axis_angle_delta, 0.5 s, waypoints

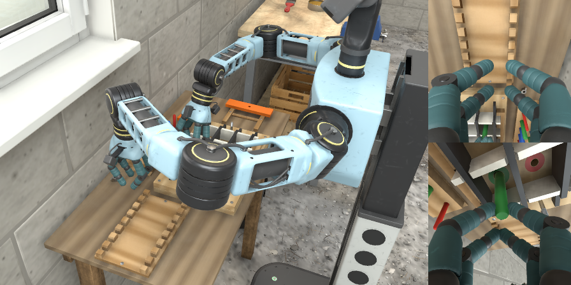R 444 41 83, 12 36 -92, -93 36 2, 10, tips 19 -10 130, 19 15 130, -19 5 130, -19 -5 130. L 483 290 139, 0 -1 -100, 100 0 0, 13, tips 19 15 131, 19 -15 131, -19 -15 131, -19 14 131. Base. Camera 38 969 836, 27 -76 -59, -93 -36 4

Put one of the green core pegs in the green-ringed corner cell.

right position: 0.0 -0.1 -1.1; gripper: 0.0; thumb: 0.0 1.4 -0.6; index: 0.0 -2.3 -1.1; middle: 0.0 -2.0 -1.2; ring: 0.0 2.0 -1.2
left position: 0.0 0.0 0.0; gripper: 1.3; thumb: 0.0 0.0 0.0; index: 0.0 0.0 0.0; middle: 0.0 -0.1 0.0; ring: 0.0 0.0 0.0
base: 0.0 0.0 0.0
